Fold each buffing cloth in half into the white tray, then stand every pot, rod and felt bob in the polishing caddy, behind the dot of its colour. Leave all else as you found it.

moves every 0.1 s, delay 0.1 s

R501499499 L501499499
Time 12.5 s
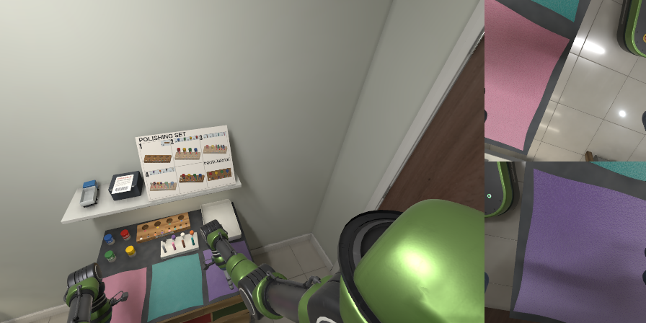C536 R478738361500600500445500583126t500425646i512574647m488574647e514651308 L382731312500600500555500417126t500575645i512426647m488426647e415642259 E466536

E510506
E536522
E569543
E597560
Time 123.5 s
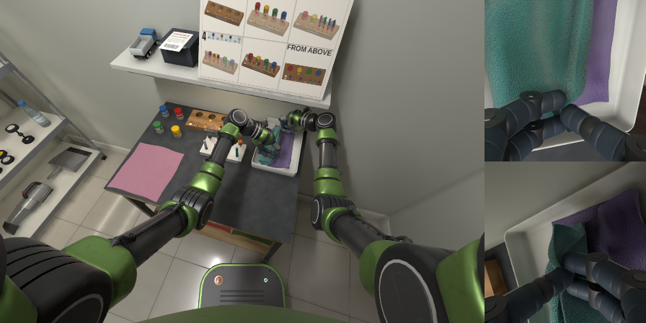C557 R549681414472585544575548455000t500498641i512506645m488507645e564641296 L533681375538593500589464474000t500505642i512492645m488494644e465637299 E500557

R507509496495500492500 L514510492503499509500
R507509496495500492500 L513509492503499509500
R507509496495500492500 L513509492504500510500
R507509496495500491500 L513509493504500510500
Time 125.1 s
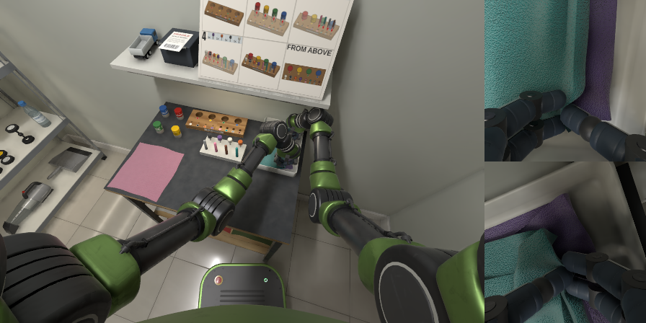C557 R558690410502596527585513449000t500497641i512506644m488507645e562639300 L546690369503599512596500472000t500505642i512492645m488494644e479634296 E500557

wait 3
Rt500515491i500485493 Li500516493
Rt500509496i500491496m500490496 Lt500490495i500510495m500508496
Rt500496502i500502500m500501500 Lt500503501i500500499m500497500
Rt500486504i500510502m500509502 Lt500512503i500492501m500490502
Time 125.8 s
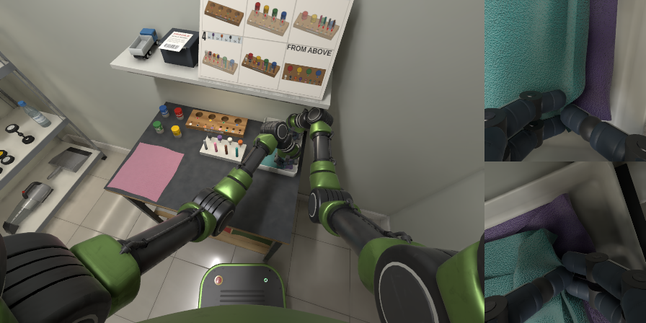C557 R559690410502596527585512449000t500497641i512507645m488507645e561639300 L546690369503599512596500472000t500505642i512492645m488494644e479634296 E500557

Rt500484504i500511502m500510502 Lt500514504i500491502m500489502
Rt500487503 Lt500511503i500492502m500491502
Rt500495501i500504500 Lt500504501i500497501m500496501
Rt500499500i500501500m500501500
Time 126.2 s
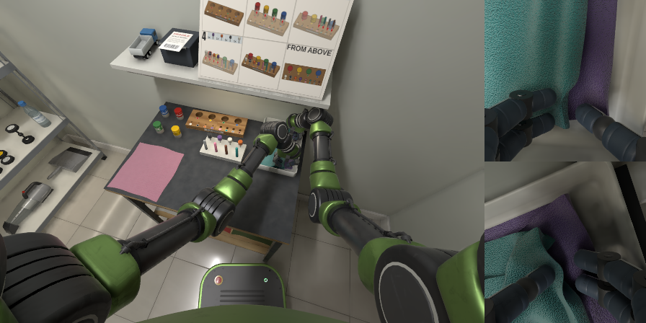C557 R559690410502596527585512449017t500482645i512517647m488516647e561639300 L546690369503599512596500472018t500518645i512483647m488483647e479634295 E500557

Rt500501500
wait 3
L499498499
R499498499501499500500 L499497499500500499500
R500496498502499501500 L499496499
R500493497504498501500 L500494499500500498500
R501491497505498502500 L500491498500500497500
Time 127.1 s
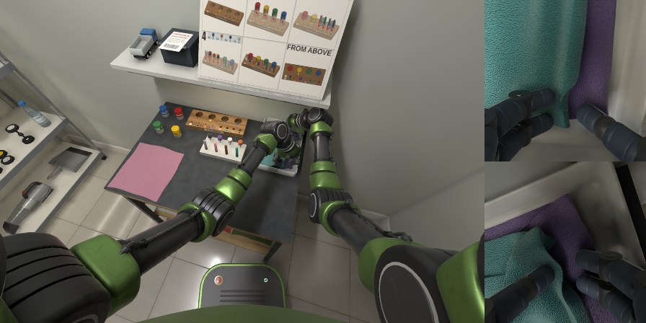C557 R559689410501596528586513450017t500483645i512517647m488516647e562639299 L546689369504599512596499472018t500518645i512483647m488483647e478635295 E500557

R500489497506497503500 L500489498500500495500
R500488497507497505500 L499488497500500495500
R500489497507497505500 L499488497501500495500
R500489497506497506500 L498488498501500495500
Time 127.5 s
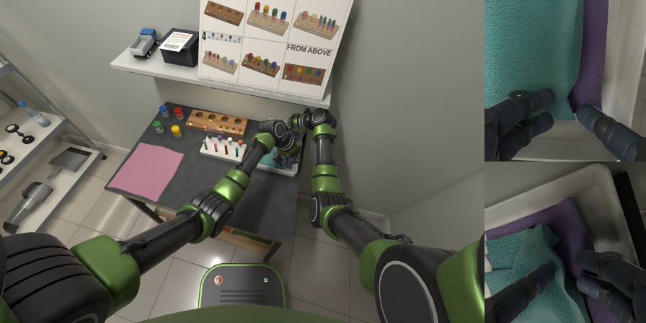C557 R559686410497594535586520454017t500483645i512517647m488516647e563642296 L547686369509599512596495472018t500518645i512483647m488483647e477636294 E500557

R499490497505497506500 L498489498501500495500
R499491497505497507500 L497490497501500495500
R499492497505497507500 L497491497501500495500
R499492498504497507500 L497492497501500496500
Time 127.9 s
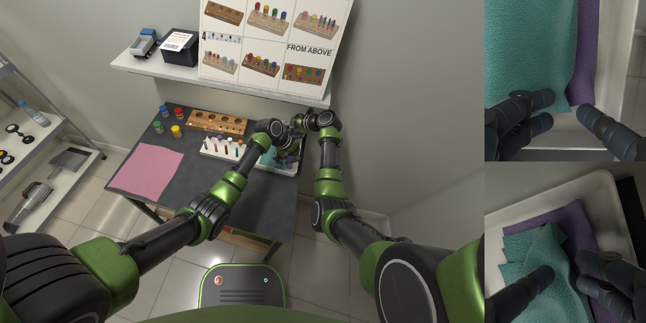C557 R559683409488591540586530459017t500483645i512517647m488516647e564643294 L546682368515598513595489472018t500518645i512483647m488483647e474638293 E500557

R498493498503498506500 L497494498501499497500
R499495499502499504500 L498496498501499498500
R499497499
R499498499 L499498499
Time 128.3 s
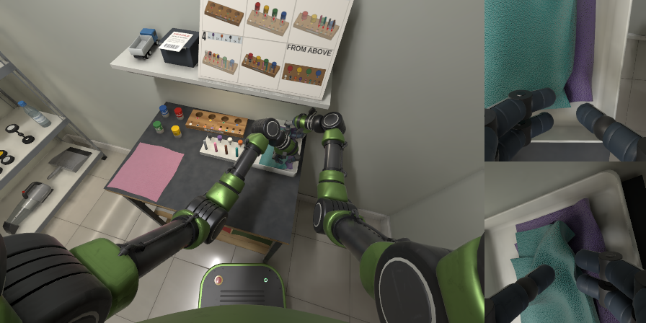C557 R558681409482588543585536462017t500483645i512517647m488516647e565643293 L546681368518597514595486473018t500518645i512483647m488483647e473639291 E500557

R499499499500500501500
hold
hold
hold
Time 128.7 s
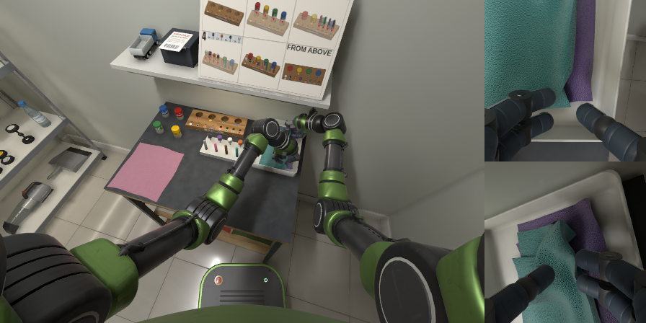C557 R558681409480588543584537462017t500483645i512517647m488516647e565643293 L546680368518597515595486473018t500518645i512483647m488483647e473639291 E500557

R498498499500500499500 L499498498
Rt500496500i500504500m500505500 L498496496
R496499500501499497500t500487500i500512500m500513500 L496494493500501501500
R496499500502499496500t500480500i500520500m500520500 L494492490499501502500
R494499501502499495500t500475500i500525500m500525500 L493490487
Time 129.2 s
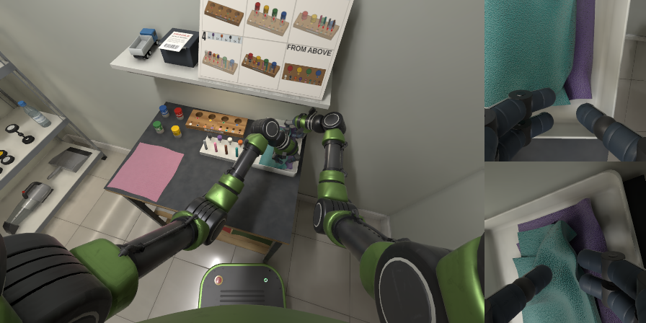C557 R558681409482588543585536462032t500475646i512524647m488524647e565643293 L545679367518597514595487472018t500518645i512483647m488483647e473640291 E500557

R494499501502499494500t500474500i500527500m500527500 L491487484498500503500
R493499502502499493500t500480500i500521500m500521500 L490488482498500503500
R492499502502499492500 L490488481498500504500
R492499502502499492500 L490492479498500503500
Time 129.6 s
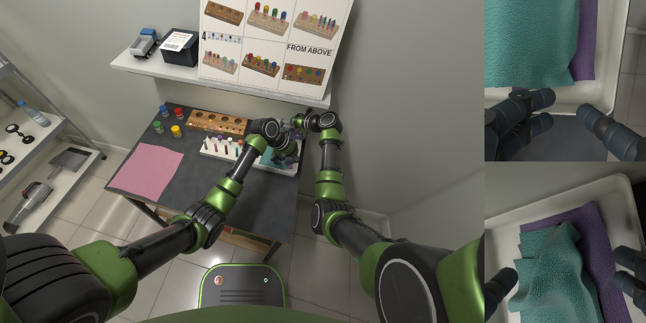C557 R556681410488588545588531464090t500446646i512553647m488553647e563643293 L542675362515598512595489472018t500518645i512483647m488483647e472642288 E500557

R493499502502499492500 L489495478498500503500t500504500i500495500m500495500
R493499502502499491500 L489498477498500503500t500513500i500487500m500487500
R493500502503499491500 L489499477498500503500t500516500i500484500m500484500
R492500502503498490500 L489500477
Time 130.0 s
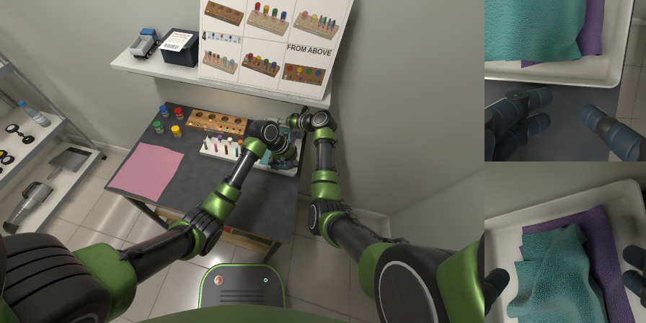C557 R554681411496588547591522466095t500443646i512556647m488556647e561644293 L539674354511599510596492472033t500526645i512476647m488476647e470645283 E500557

R492500502502498490500 L489500477498501502500i500493500
R492500502502498489500 L489500476498501503500
R492500503503498488500 L488500475498500503500
R492500503503498488500 L488500475498500503500
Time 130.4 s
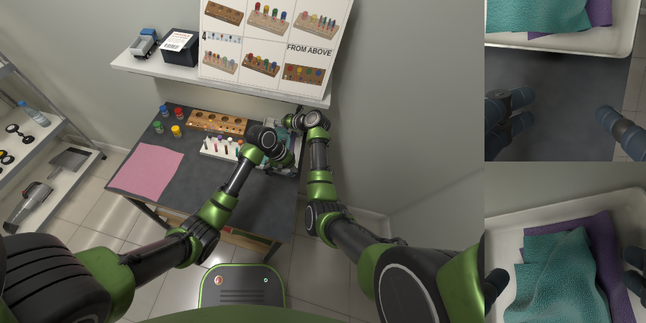C557 R552682412506587550594512468095t500443646i512556647m488556647e558644293 L536674346508599508596494472051t500535645i512467647m488467647e467648278 E500557

R493500502503498488500 L488501474
R493500502502498488500 L489500474499500502500
R494501502502498488500 L488501473498500502500
R494501502501498489500 L488501473498500503500
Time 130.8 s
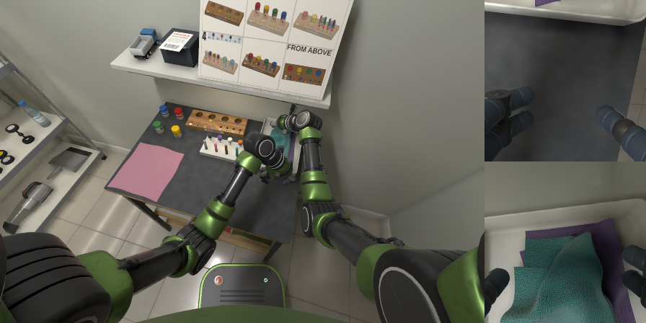C557 R550682414517583553596499471095t500443646i512556647m488556647e555644293 L532674338506600507596496472051t500535645i512466647m488466647e464651273 E500557

R496501502501499490500 L488502473
R497501502500499491500 L488503473498500502500
R498502501500499492500 L488503472498500502500
R499503500499500494500 L488503471498500502500
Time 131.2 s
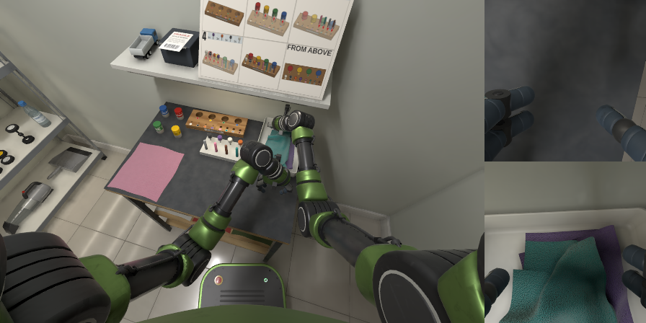C557 R549683415526581553595488472095t500443646i512556647m488556647e553643294 L528675329503600505596498472051t500535645i512466647m488466647e460653266 E500557

R499504500499500495500 L488504470498500502500
R499505500499500495500 L488505470499500502500
R499506500499500495500 L487506470499500502500
R499507500499500496500 L487506470499500502500
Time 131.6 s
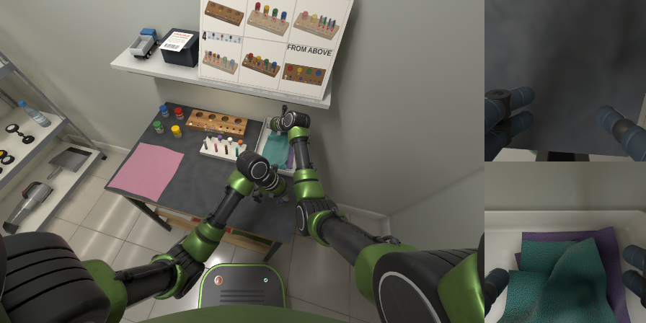C557 R549684415531579553594481473095t500443646i512556647m488556647e552643295 L523677319501600503596500472051t500535645i512466647m488466647e456655259 E500557

R500507500499500496500 L488506470498500501500
R500507500 L489506473498500501500
R500506500499500498500 L491506477
R499504500 L493504483
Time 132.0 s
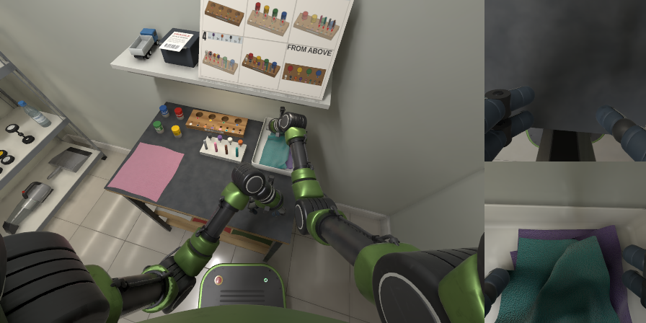C557 R549687415534579552594477473095t500443646i512556647m488556647e552642295 L520679310499600501596501472051t500535645i512466647m488466647e452656254 E500557

R499502500500500499500 L496502489
L498501494
hold
R500500499
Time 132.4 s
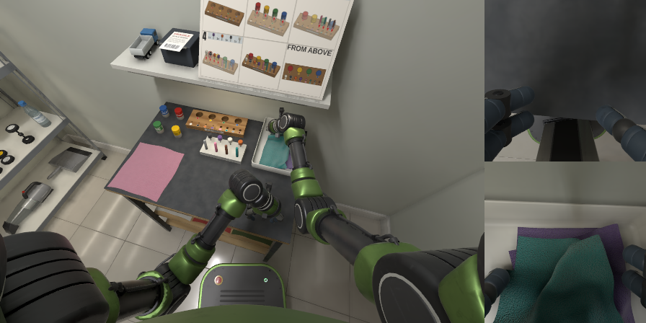C557 R549688416535578551593476473095t500443646i512556647m488556647e552642296 L518680306499600501596501472051t500535645i512466647m488466647e449657250 E500557

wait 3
R499501498
R498502497
hold
hold
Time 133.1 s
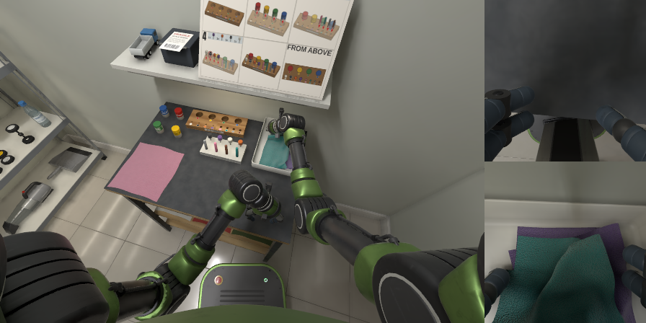C557 R549689416535578552593476473095t500444646i512556647m488556647e552642296 L518680306499600501596501472051t500535645i512466647m488466647e449657250 E500557

R500502499
R500502500
R501502502t500498499
R502502504
R502502506
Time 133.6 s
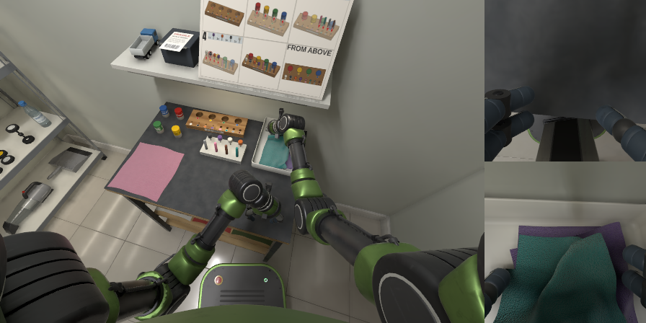C557 R549689416534578552594477473095t500444645i512556647m488556647e552642297 L518680306499600501596501472051t500535645i512466647m488466647e449657251 E500557

R503501507
R503501507
R503501508
R503501508
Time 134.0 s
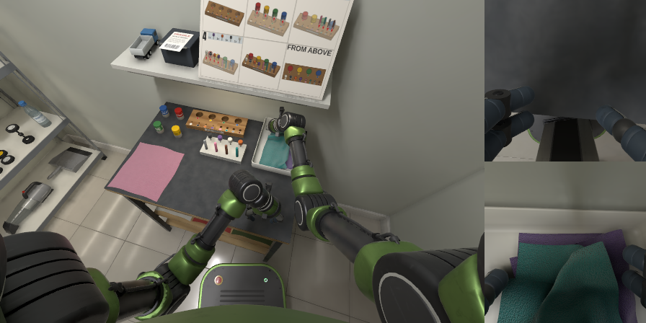C557 R550689419534579552594477473096t500443645i512556647m488556647e552640299 L518680306499600501596501472051t500535645i512466647m488466647e449657251 E500557

R503501507t500499501
R503501507
R502501506t500500501
R502502505
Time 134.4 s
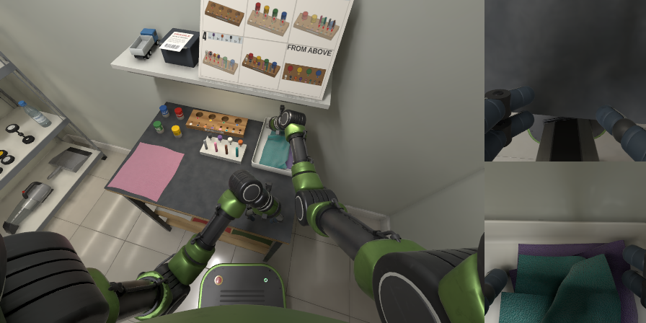C557 R550689421534579552594477473097t500442645i512556647m488556647e552638302 L518680306499600501596501472051t500535645i512466647m488466647e449657251 E500557

R502502503t500501500
hold
hold
hold
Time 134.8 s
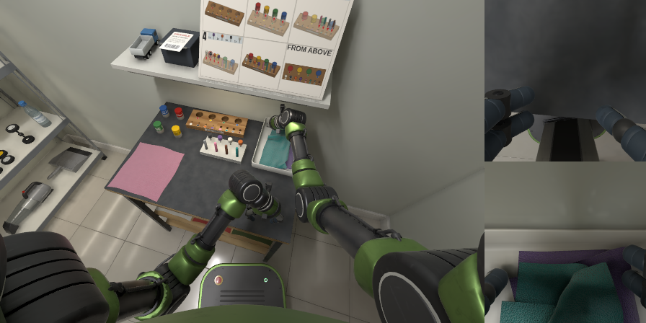C557 R551689423534579552594477473096t500442645i512556647m488556647e552638303 L518680306499600501596501472051t500535645i512466647m488466647e449657251 E500557

R501500500
R501499499
R501497499
R500494498t500501501
R499493496
R499494493t500501500
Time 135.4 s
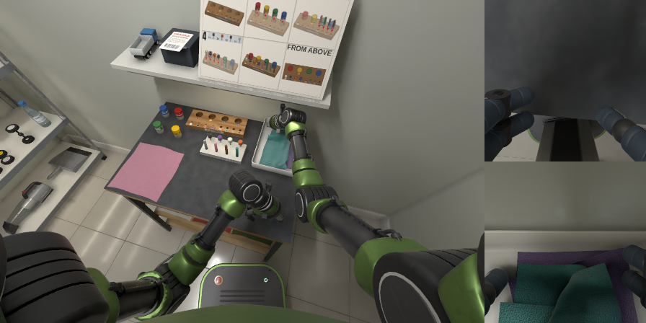C557 R551688422534579551593477473096t500443646i512556647m488556647e552638302 L518680306499600501596501472051t500535645i512466647m488466647e449657250 E500557

R499496489
R499497486
R498499485t500499500
R498499485
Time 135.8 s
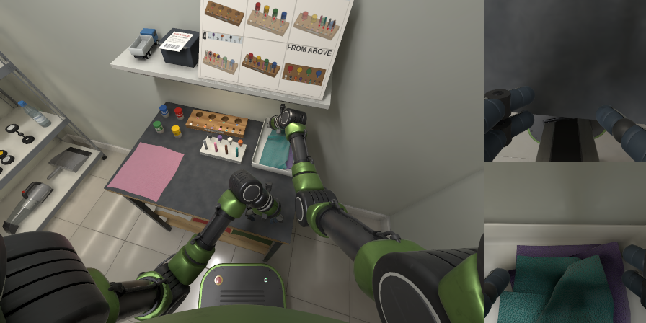C557 R551687419535578551593476473095t500444646i512556647m488556647e552641298 L518680306499600501596501472051t500535645i512466647m488466647e449657250 E500557

R498500488
R498501492
R499504495
R499505497
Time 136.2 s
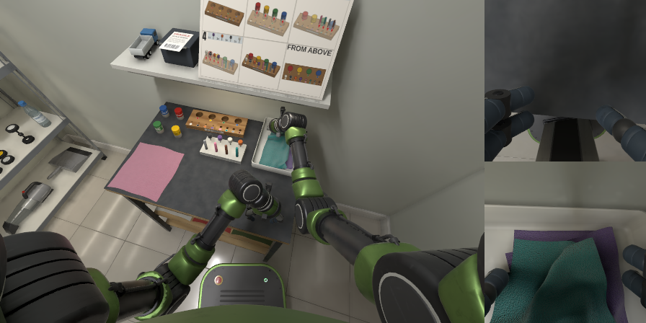C557 R550687415535578551593476473096t500443646i512556647m488556647e552643295 L518680306499600501596501472051t500535645i512466647m488466647e449657250 E500557

R499504498
R499503498
hold
R500501499
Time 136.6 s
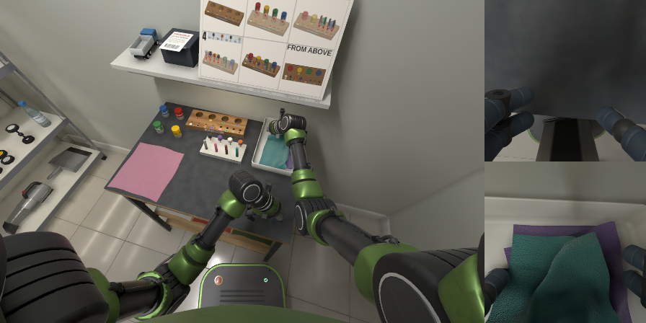C557 R550688415535578552593476473096t500443646i512556647m488556647e552643295 L518680306499600501596501472051t500535645i512466647m488466647e449657250 E500557

R501501500
R501501502
R502501504t500500499
R502501506
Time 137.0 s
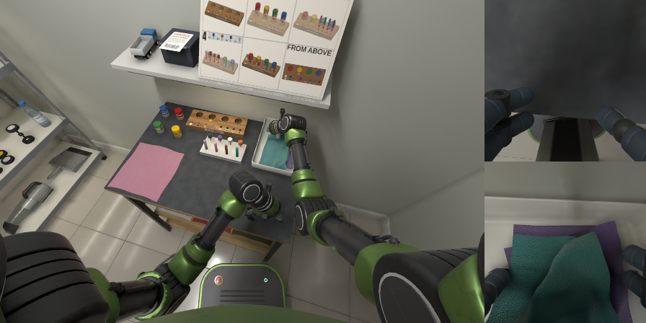C557 R550689415534578552594477473096t500443646i512556647m488556647e552642296 L518680306499600501596501472051t500535645i512466647m488466647e449657251 E500557

R502501506
R502500505
hold
hold
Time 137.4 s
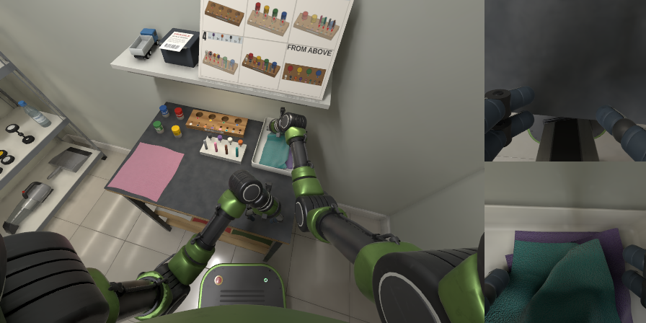C557 R551689417534579552594477473095t500443645i512556647m488556647e552641298 L518680306499600501596501472051t500535645i512466647m488466647e449657250 E500557

hold
R501500501t500499501
R501500502
R501500504
R501501506
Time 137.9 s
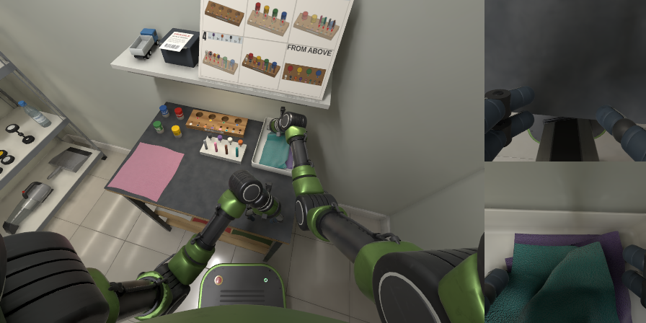C557 R551689418534579552594477473096t500443645i512556647m488556647e552641298 L518680306499600501596501472051t500535645i512466647m488466647e449657251 E500557

R502501507
R502501507
R502501507
R502501507
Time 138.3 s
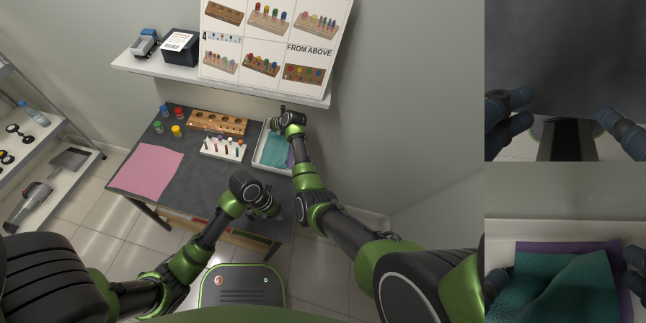C557 R551689420534579552594477473096t500443646i512556647m488556647e552639300 L518680306499600501596501472051t500535645i512466647m488466647e449657251 E500557

R501501506t500501500
R501501504
hold
hold
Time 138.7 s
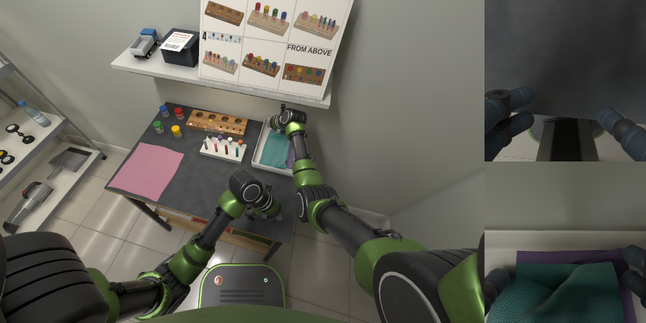C557 R551689423534579552594477473095t500443646i512556647m488556647e552637303 L518680306499600501596501472051t500535645i512466647m488466647e449657251 E500557

R501499499
R501496499500500500500
R501493498500500501500t500499500
R501490498501500502500
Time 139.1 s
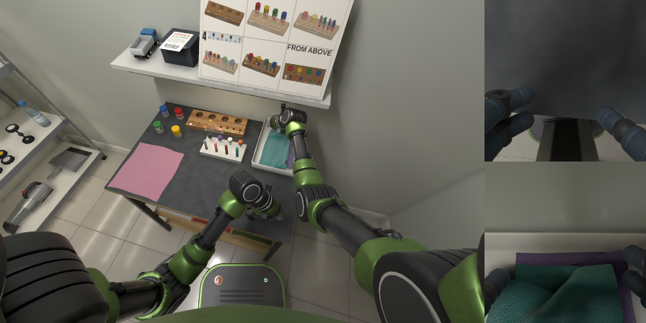C557 R552688423534579552594477473095t500443646i512556647m488556647e553638302 L518680306499600501596501472051t500535645i512466647m488466647e449657250 E500557

R500489498
R500491498
R500494498500500501500
hold
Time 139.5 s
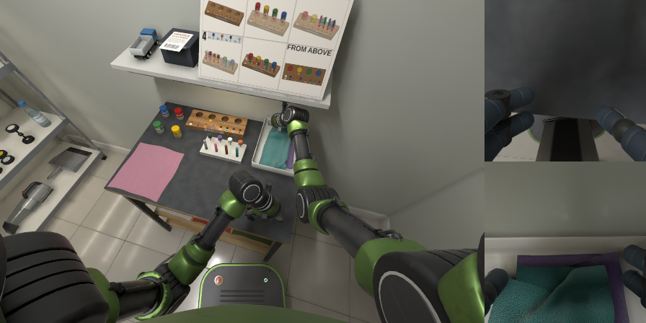C557 R552685422533579552594479473096t500443646i512556647m488556647e553638302 L518680306499600501596501472051t500535645i512466647m488466647e449657250 E500557

hold
hold
R499498499501500501500t500504500i500497500m500497500
R499496497501500502500t500511500i500489500m500489500
R498494495502500504500t500512500
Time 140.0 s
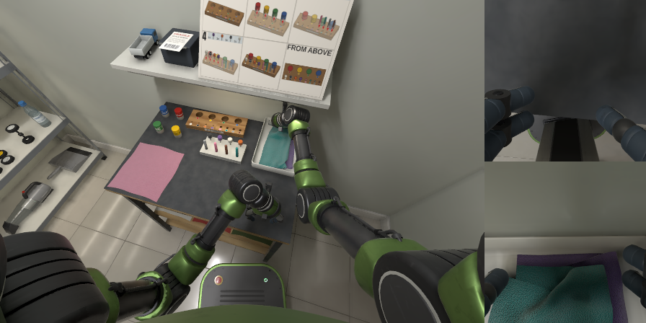C557 R552685422532579552594480473092t500445646i512554647m488554647e553638301 L518680306499600501596501472051t500535645i512466647m488466647e449657250 E500557

R498491491503500506500t500511500i500489500m500489500
R497489487504500509500t500512500i500489500m500489500
R496486484504500510500t500510500i500489500m500489500
R496487481504500511500t500507499i500495499m500495499
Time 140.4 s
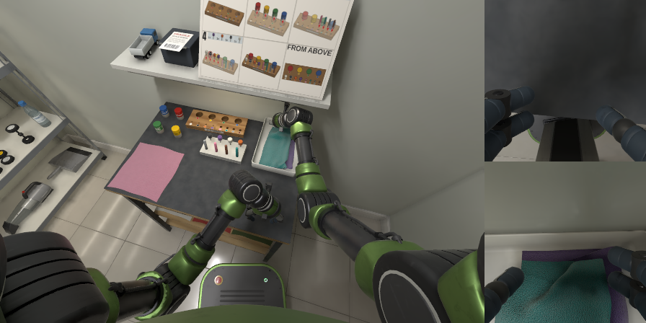C557 R551682419525580555595488473063t500460646i512540647m488540647e555642296 L518680306499600501596501472051t500535645i512466647m488466647e449657250 E500557

R495488479504500511500t500502500i500498500m500498500
R494490476503500511500t500506499i500495499m500495499
R493491473501500512500t500514497i500488498m500488498
R492492470499499512500t500504500i500497500m500497500
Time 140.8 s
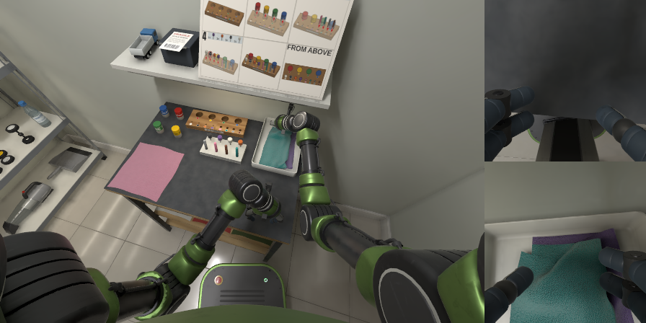C557 R549678412515580558596502472050t500467645i512534646m488534646e556647288 L518680306499600501596501472051t500535645i512466647m488466647e449657250 E500557

R492493468497499512500t500495501i500502501m500502501
R491494467495499512500i500505501m500505501
R491495466493499512500
R491496465492499510500
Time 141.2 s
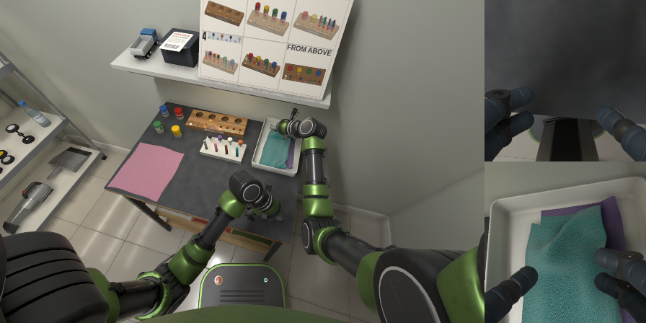C557 R546676401503583555595515473050t500466645i512533647m488533647e557650280 L518680306499600501596501472051t500535645i512466647m488466647e449657250 E500557

R490496465491498507500
R490497465490498504500
R490498465488498502500
R490499466486498500500
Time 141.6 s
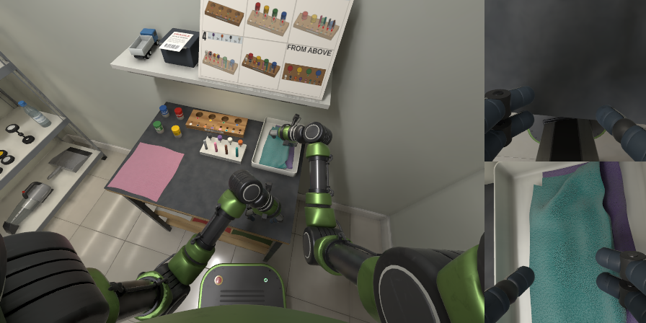C557 R543675389494589546594520473051t500465645i512534647m488534647e557652275 L518680306499600501596501472051t500535645i512466647m488466647e449657251 E500557

R491500466485498498500
R491500466484497497500
R491500466483498497500
R491500466484498497500
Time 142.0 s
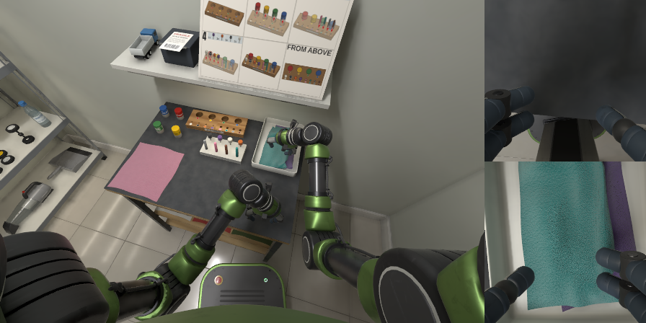C557 R540676377495595529595513472051t500465645i512534647m488534647e556652274 L518680306499600501596501472051t500535645i512466647m488466647e449657251 E500557

R491500466485499497500
R492502466487499497500
R492502468489500498500
R492504469490501498500
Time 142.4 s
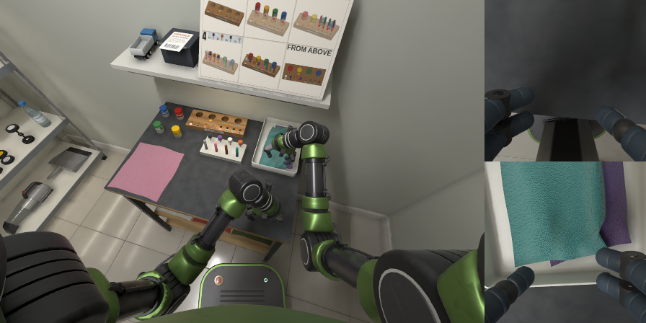C557 R537676366498599513596505472051t500465645i512534647m488534647e555653272 L518680306499600501596501472051t500535645i512466647m488466647e449657251 E500557

R492506470491502498500
R493507473493502498500
R494506478495502499500
R496504484496501500500
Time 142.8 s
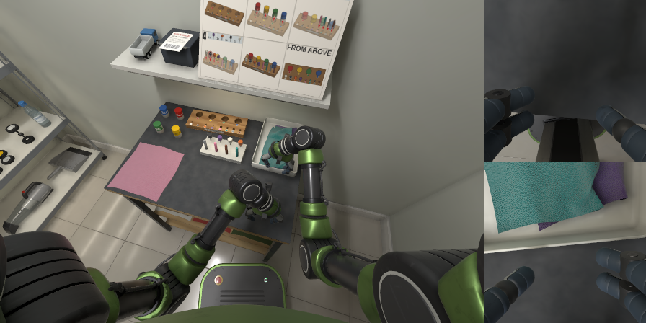C557 R534678356501600503595500470051t500465645i512534647m488534647e554654268 L518680306499600501596501472051t500535645i512466647m488466647e449657251 E500557

R498502490497501500500
R499501494
hold
hold
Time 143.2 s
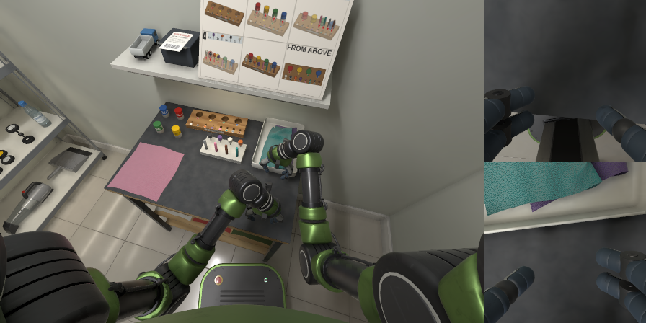C557 R534680352501600500595499469051t500465645i512534647m488534647e554655266 L518680306499600501596501472051t500535645i512466647m488466647e449657251 E500557

hold
hold
B501504500
B503511500
B506519500
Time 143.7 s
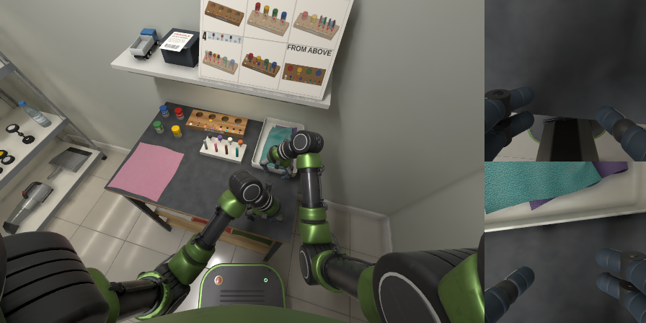C557 R533680352500600500595500469051t500465645i512534647m488534647e552655267 L518680306499600501596501472051t500535645i512466647m488466647e447657251 E500557

B508526500
B510534500
B512541499
B514547499
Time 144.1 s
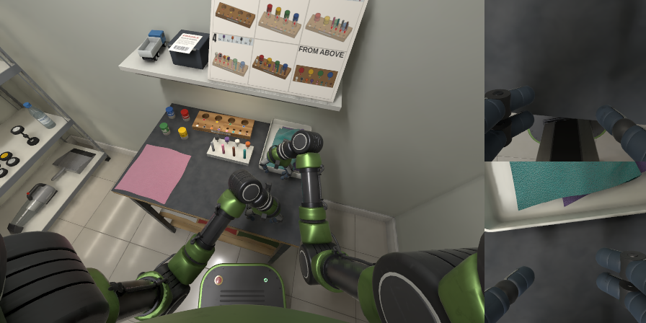C557 R533680353501600500595499469051t500465645i512534647m488534647e550655267 L518680306499600501596501472051t500535645i512466647m488466647e446657251 E500557

B515552500
B516556500
B517560500
B519564499
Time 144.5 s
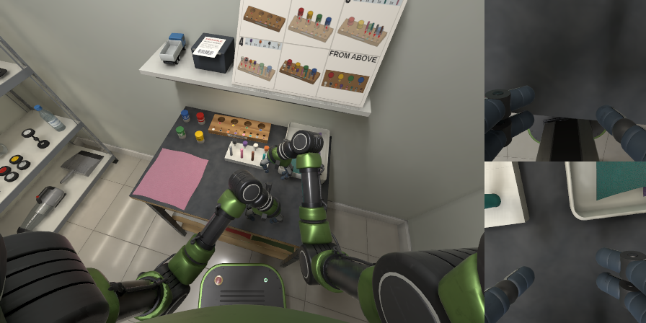C557 R533680352501600500595499469051t500465645i512534647m488534647e553655267 L518680306499600501596501472051t500535645i512466647m488466647e448657251 E500557

B520567499
B520569499
B520569500
R499499499 B520569500
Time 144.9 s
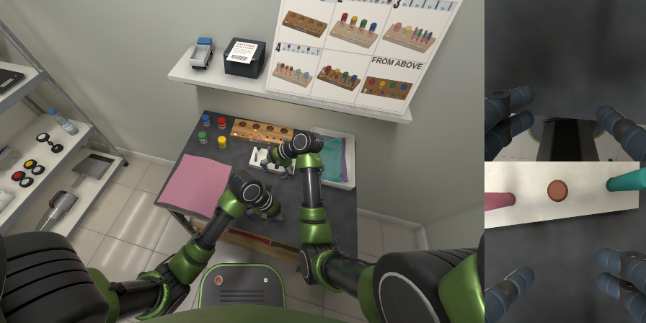C557 R534680352501600500595499469051t500465645i512534647m488534647e550655267 L518680306499600501596501472051t500535645i512466647m488466647e445657252 E500557

B520568500
B519566499
B518562499
B517559500
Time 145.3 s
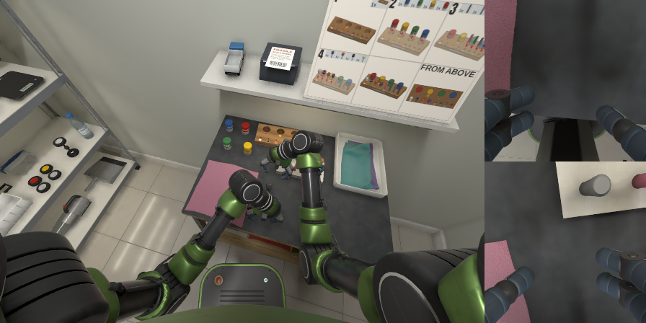C557 R534680352501600500595499469051t500465645i512534647m488534647e551655267 L518680306499600501596501472051t500535645i512466647m488466647e446657251 E500557

B516554500
B515549500
B513543500
B511537500
